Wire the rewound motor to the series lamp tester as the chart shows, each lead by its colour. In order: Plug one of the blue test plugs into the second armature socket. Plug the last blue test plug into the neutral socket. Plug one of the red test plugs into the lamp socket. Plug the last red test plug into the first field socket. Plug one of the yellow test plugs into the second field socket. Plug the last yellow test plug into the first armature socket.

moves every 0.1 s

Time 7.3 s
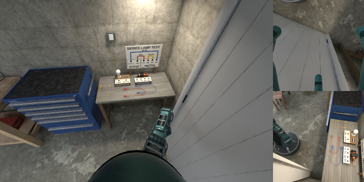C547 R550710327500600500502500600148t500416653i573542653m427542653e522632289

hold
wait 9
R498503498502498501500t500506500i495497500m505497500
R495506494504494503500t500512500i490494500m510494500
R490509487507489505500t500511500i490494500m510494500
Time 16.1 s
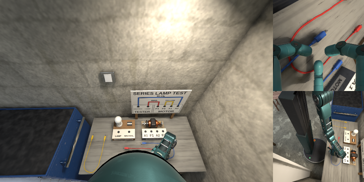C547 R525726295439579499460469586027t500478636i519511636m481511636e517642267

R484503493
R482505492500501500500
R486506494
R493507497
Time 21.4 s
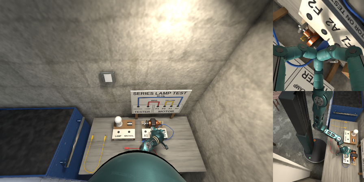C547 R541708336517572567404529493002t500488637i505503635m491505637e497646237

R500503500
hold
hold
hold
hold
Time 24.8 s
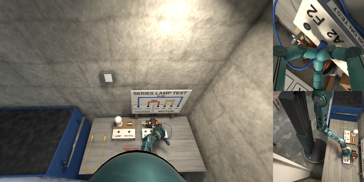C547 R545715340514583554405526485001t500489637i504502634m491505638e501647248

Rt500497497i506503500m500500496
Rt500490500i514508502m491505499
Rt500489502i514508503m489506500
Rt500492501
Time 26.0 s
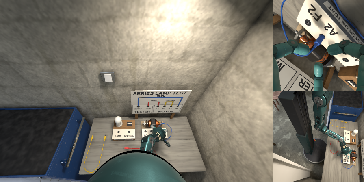C547 R542707334514585551404524488037t500473637i523514637m477513637e498647241

R474484479489510510500
R466492478485513513500
R462505480481516513500
R461517483480516513500
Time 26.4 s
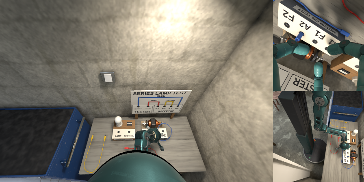C547 R529703325508595532400507503038t500473637i524514637m477514637e499647242

R464529488482516511500
R468537493485515508500
R474539499488512504500
R480536502491510502500
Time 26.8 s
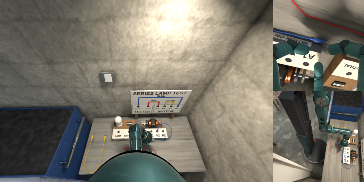C547 R515718321501600510403498523038t500473637i524514637m477514637e499646254

R487527502494507501500
R492517502496504501500
R496508501
hold
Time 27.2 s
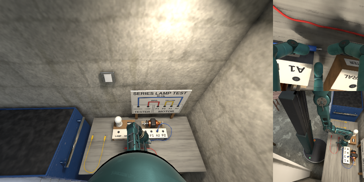C547 R511726321500600503405499530038t500473637i524514637m477514637e499645263

hold
hold
R501507501
R501513501
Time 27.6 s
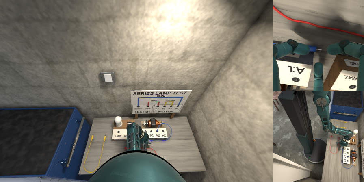C547 R511727321500600503405499530038t500473637i524514637m477514637e499645264

R501517501500500501500
R501517501
R501515500
R500510500
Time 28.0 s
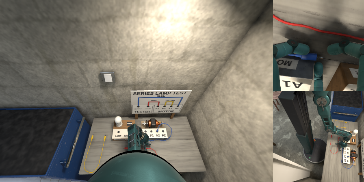C547 R511734321499600503405498530038t500473637i524514637m477514637e499644267

R500505497
R501502493
R502501488
R502500484
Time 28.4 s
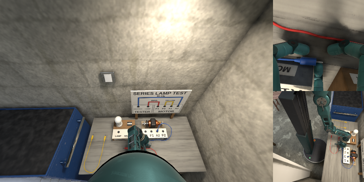C547 R512735319499600503405498530037t500473636i523514636m476514637e499645265

R504500481
R506500480
R508500479
R509500479
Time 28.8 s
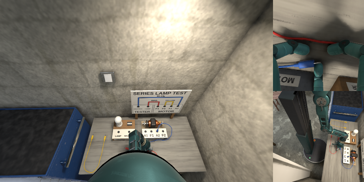C547 R514735311499600503405498530038t500473636i523514636m476514637e500646256

R508500483
R506499488
R503495494
R501490500500501501500t500504500i498499500m503498500
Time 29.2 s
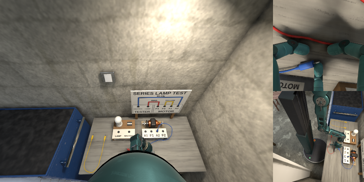C547 R516734305499600503405498530038t500473636i523514636m476514637e500647250

R503484503499506504500t500502499i498499499m502499499
R506481503498510508500t500505497i493496496m507496496
R511483504497516512500t500503500i497498500m503498500
R514486503496520516500t500503499i496498498m505497498
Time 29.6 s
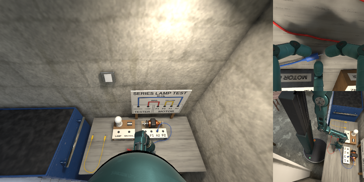C547 R519728306489599502411489543027t500478635i519511634m481511635e501647251

R516487503496523518500t500499502i501500502m500500502
R516488503496523518500t500501500i498499500m502499500
R516489503496523517500t500505498i493496497m507496497
R515488502496523517500t500500501i501500501m499501501
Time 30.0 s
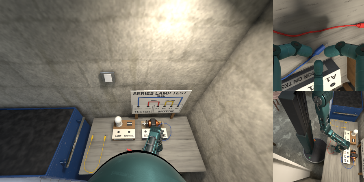C547 R524722307464593505436471571021t500480635i516509635m484509635e506646259

R515488501496522518500
R515489501496521517500t500497502
R512491501497517513500
R508494501498512509500
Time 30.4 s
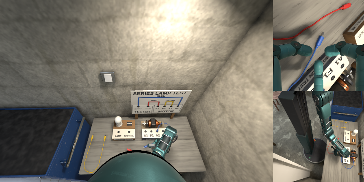C547 R530717308446583515468463587026t500478637i519511636m482511636e516643266

R503497501
R501499500499502501500
hold
hold
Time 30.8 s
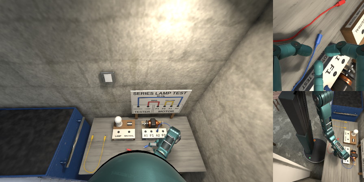C547 R531716308444581517474463589027t500478637i519511636m481511636e518642267

R496504503499503500500
R492508505498507500500
R487514509496512499500
R482518513494516499500
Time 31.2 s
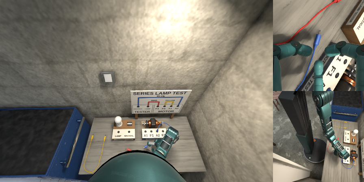C547 R528720311446582520483466592027t500478637i519511636m481511636e517642268

R482521514495516499500
R485520513496514499500
R491516508497510499500
R496512505
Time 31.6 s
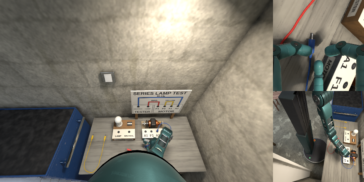C547 R522728316451584525501473596027t500478637i519511636m481511636e518641272

R499512502
R500512500500499500500
R503508494500492500500
R505504488500484500500
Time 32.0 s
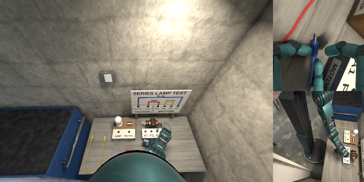C547 R522733316451584523498473596027t500478637i519511636m481511636e521639276

R507501483500477500500
R508500481500472500500
R509499481500469500500
R510500482500469499500
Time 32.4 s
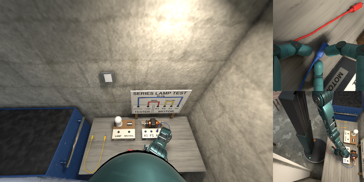C547 R525733307445583503462472588027t500478637i519511636m481511636e522637279

R510500484499472499500
R509500487499477499500
R505500493500486500500
hold
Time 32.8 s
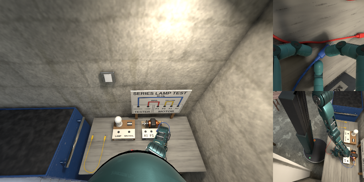C547 R528733301448584485435473571027t500478637i519511636m481511636e521637280

hold
hold
hold
hold
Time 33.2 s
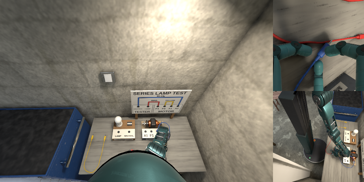C547 R528733302448584484435472571027t500478637i519511636m481511637e521637280

R498500501
R497500503
R496500504500499499500
R496500504t500504500i498499500m502499500
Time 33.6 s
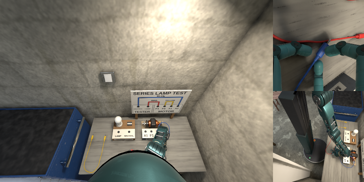C547 R527733303448584484435473571027t500478637i519511636m481511637e520637281

R497501502t500506500i496498500m504497500
R499502501
R501502501t500504500i496498500m504497500
R501502501t500504500i496498500m504497500
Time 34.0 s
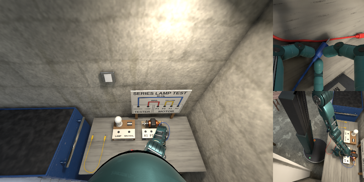C547 R527733303449584484434473570017t500484637i515509636m486508636e520636282

R500502500t500504500i496498500m504498500
Rt500504500i496498500m504498500
R499502498t500505500i501500500m504498500
Rt500501498i498499498m502499498
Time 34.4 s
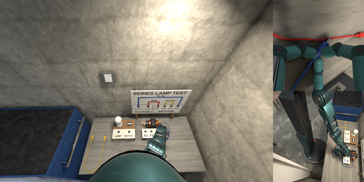C547 R527734304449584484434473570010t500488637i513508637m489506637e521636283

Rt500504497i494496497m505497496
hold
Rm505497497
hold
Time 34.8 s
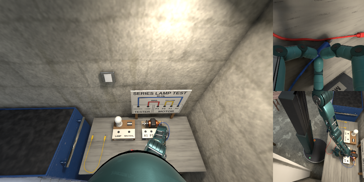C547 R527734304449584484434473570007t500488637i511506634m490506636e521636283

R499499499
R499496499
R499490499
R499484499t500504497m506497495
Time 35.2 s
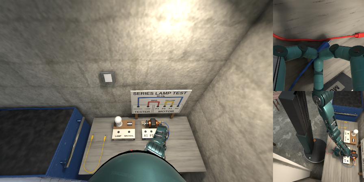C547 R527732303449584484434473570005t500489636i509505634m490506637e519638279

R499481499i498499499
R499481499t500505497i498499499m507496495
R500486500t500505496i497498498m507495494
R500491500499500501500t500506496i496497497m508495494
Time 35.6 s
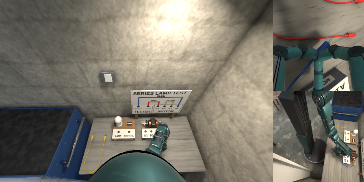C547 R527724303449584484434473570003t500489636i507504633m490505636e516641274

R500496500t500505497i498499499m507496495
Ri499500500m506497496
hold
hold
